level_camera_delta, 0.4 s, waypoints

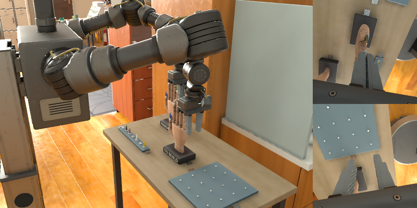R 125 495 946, 0 100 0, -86 0 -52, 30. L 100 465 1163, 0 100 0, -86 0 -51, 1. Base. Camera 749, 0 39 92, 100 1 0

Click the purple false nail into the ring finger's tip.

R500500500 L500508500500500500499 B500500500
